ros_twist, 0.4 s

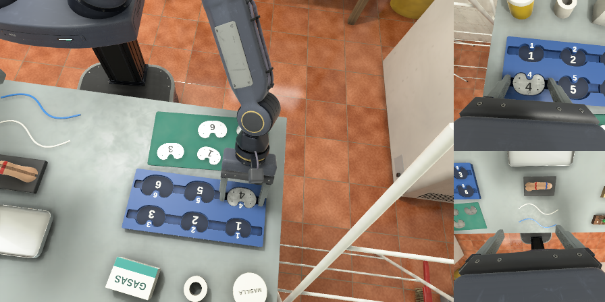R 442 56 1090, 0 0 -100, 0 -100 0, 110. L 564 545 842, 53 -4 -85, -7 -100 0, 79. Camera 708 485 1499, -36 3 -93, -5 100 5

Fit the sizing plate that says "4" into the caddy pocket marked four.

right_twist: {linear: {x: 0.000, y: 0.000, z: 0.000}, angular: {x: 0.00, y: 0.00, z: 0.00}}
right_gripper: {position: 0.110}
left_twist: {linear: {x: -0.010, y: 0.002, z: 0.074}, angular: {x: 0.00, y: 0.00, z: 0.00}}
left_gripper: {position: 0.079}
